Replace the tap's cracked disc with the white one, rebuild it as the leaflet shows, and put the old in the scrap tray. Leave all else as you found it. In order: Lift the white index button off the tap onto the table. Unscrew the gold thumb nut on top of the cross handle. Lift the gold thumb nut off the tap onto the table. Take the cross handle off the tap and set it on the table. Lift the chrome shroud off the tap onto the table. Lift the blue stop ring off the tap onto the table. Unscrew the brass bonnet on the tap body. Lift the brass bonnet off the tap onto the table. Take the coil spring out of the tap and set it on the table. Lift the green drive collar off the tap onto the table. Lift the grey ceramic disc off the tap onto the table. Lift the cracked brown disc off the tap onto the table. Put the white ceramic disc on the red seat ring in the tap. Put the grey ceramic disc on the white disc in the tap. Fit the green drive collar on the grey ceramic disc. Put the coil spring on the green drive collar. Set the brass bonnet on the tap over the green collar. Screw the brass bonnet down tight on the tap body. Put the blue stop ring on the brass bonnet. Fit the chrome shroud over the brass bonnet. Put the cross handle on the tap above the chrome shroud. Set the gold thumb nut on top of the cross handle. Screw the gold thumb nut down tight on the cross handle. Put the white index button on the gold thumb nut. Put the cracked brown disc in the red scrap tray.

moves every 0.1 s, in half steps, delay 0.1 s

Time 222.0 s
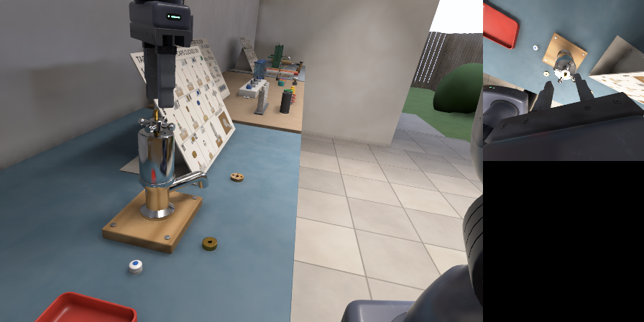C525 R474526359500600500444500583044e543452317

R576512455500484500497
R573546459498480499500
R560574466498478499500
R541592477500478500500
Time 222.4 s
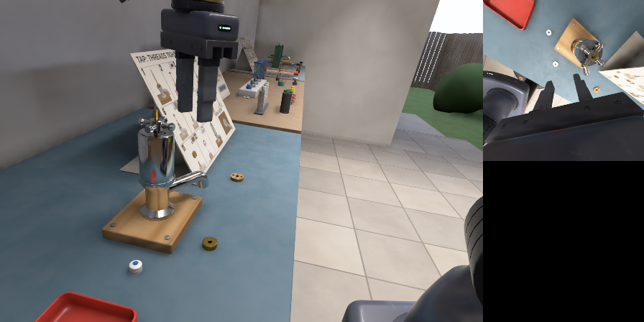C525 R489531351500600500433500575041e556448309

R532600482500478500500
R523602487500478500500
R516604490500478500500
R511604493500480500500
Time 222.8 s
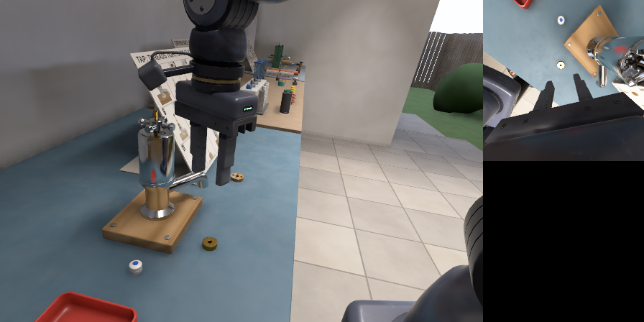C525 R495556347500600500421500561041e553448311

R508602496500484500500
R504586498500490500500
R503566500
R501536498500498500500
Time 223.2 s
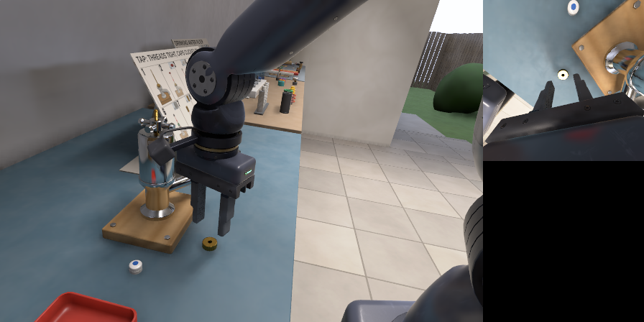C525 R496574346500600500416500554041e544452317

R500510500
hold
hold
R503512500
R503522500
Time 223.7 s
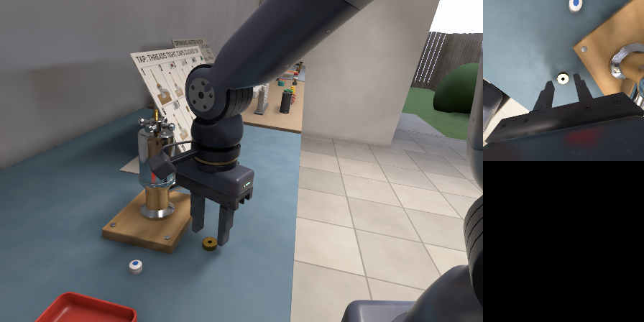C525 R496578346500600500416500554041e540454319

R501524498
R501518498
R500508500
hold
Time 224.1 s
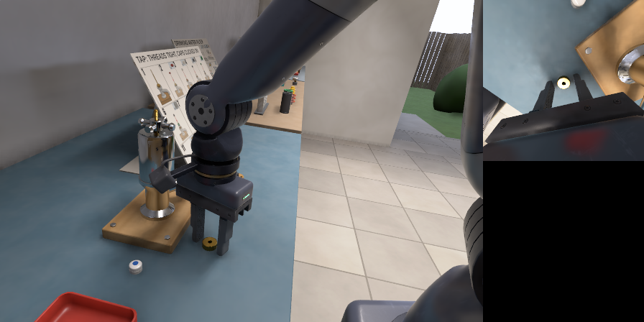C525 R496582346500600500416500554041e538455321

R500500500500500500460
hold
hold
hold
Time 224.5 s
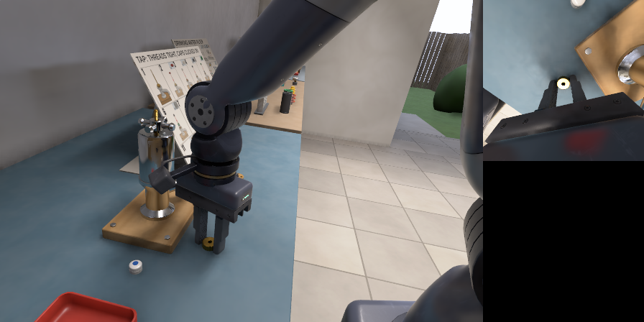C525 R496582346501600500416500554024e537455321

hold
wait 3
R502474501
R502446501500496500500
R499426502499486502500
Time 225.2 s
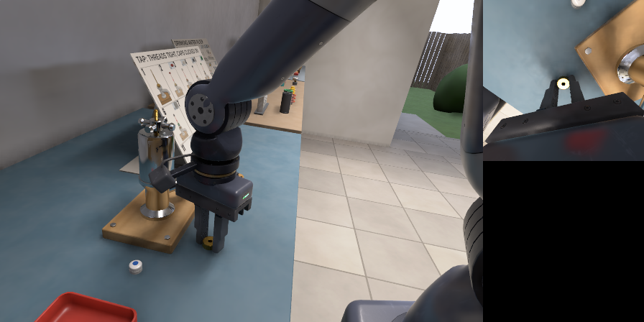C525 R496578346500600500415500553023e541453318

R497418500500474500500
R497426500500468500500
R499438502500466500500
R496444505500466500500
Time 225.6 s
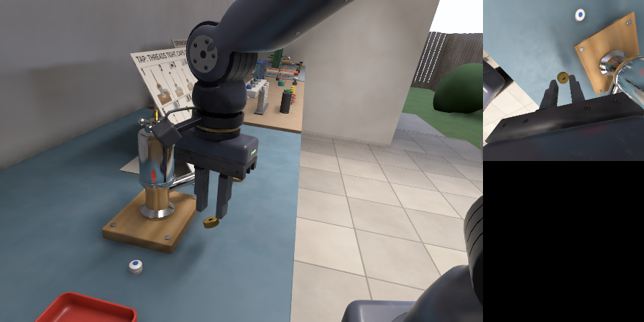C525 R496564346500600500408500539022e549450313

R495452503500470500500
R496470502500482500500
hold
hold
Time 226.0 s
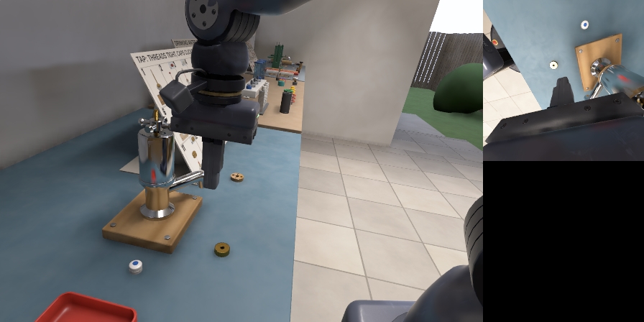C525 R495554347500600500402500519000e554448310

R509518495500500500540
R519536489500500500540
R528546484500500500539
R530550481
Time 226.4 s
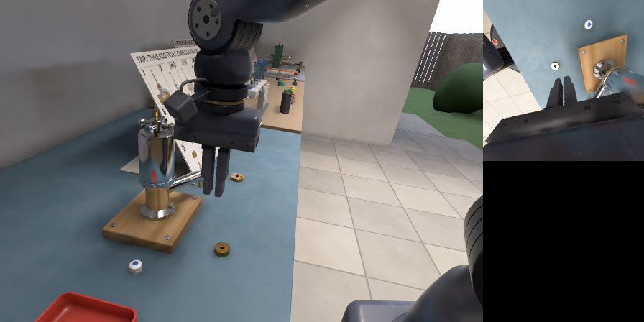C525 R497558346500600500402500518011e554448311

R522558485
R511564493
R503560500
R502548501
